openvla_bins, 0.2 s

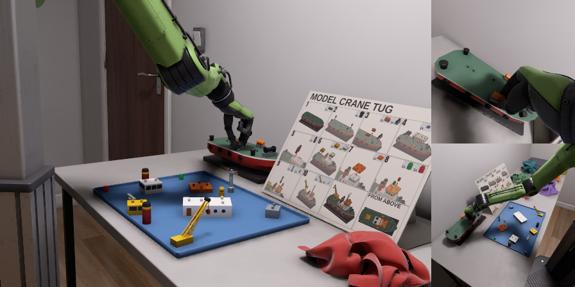R 62 -3 1415, -2 97 22, 85 -10 53, 2, tips 15 40 123, 20 62 126, 6 52 123, -10 43 56. Base. Camera 397, 2 -98 -22

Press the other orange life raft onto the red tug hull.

129 128 127 128 128 126 0 128 128 128 128 128 128 128 128 128 128 128 128 128 128 128
